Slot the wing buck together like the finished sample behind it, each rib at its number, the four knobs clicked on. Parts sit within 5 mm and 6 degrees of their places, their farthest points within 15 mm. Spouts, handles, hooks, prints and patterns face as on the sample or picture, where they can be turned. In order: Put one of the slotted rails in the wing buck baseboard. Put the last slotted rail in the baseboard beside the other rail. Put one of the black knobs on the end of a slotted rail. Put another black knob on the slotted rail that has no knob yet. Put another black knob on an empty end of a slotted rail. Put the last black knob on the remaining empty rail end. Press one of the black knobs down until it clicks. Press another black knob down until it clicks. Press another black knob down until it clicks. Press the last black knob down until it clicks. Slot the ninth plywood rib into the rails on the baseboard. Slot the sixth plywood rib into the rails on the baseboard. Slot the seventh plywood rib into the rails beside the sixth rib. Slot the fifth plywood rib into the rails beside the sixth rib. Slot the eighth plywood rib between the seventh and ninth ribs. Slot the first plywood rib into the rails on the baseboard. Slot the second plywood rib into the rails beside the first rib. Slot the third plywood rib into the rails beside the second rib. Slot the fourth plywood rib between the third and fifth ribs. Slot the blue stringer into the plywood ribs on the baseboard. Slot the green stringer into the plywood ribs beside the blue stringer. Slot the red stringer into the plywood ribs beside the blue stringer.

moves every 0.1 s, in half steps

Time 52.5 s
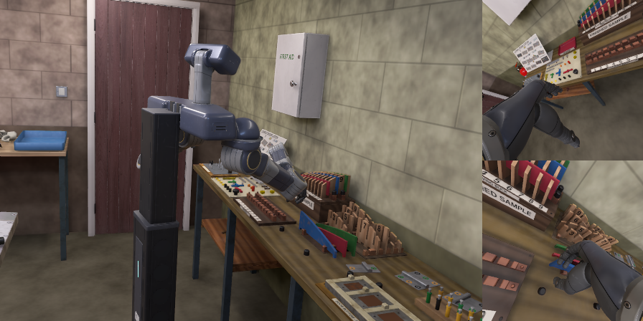C513 R568645716489599502598510516026t515526625i524567625m506567626r490540566l478540559e554605633 L436607780499600500429500430096t515512623i521394624m504394625r487393622l472396602e408615717

hold
R501476496
R505458484500496500500t500497500i500504501m500503500
R521472451501484498500
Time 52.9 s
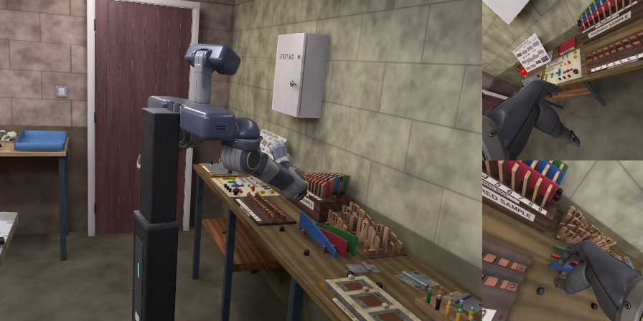C513 R569641716489599501598510517027t515526625i524567625m506568626r490540566l478540559e555604633 L436607781499600500429499430096t515512623i521394624m504394625r487393622l472396602e408615717

R538500419501474498500i500503500
R547516403500468500500e545544396
R549520401498468499500e536540392
R547520403500468497500e523540390
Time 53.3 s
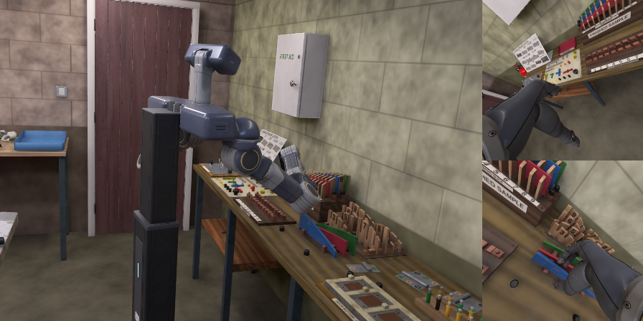C513 R578643696491600499592509538032t515523625i524570625m506570626r490540566l478540559e564614611 L436607780499600500429499430096t515512623i521394624m504394625r487393622l472396602e408615717

R546520405500466497500e511536388
R545520403501466498500e500532390
R546522402501468498500
R549522401501468498500
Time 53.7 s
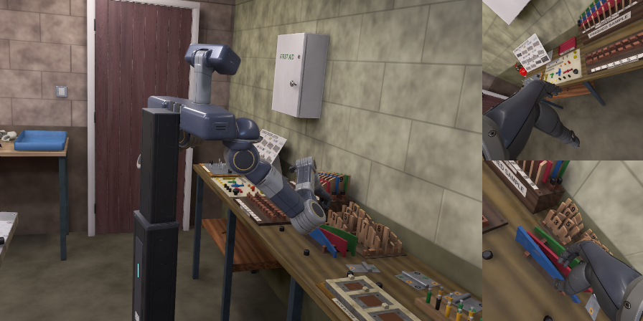C513 R589648676493600498580507560032t515523625i524570625m506570626r490540566l478540559e564622586 L436607780499600500429499430096t515512623i521394624m504394625r487393622l472396602e408615717

R549520401500466497500
R549520401500466497500e475512414
R547520403500468500500e474504421
R549520401501468498500e473502430
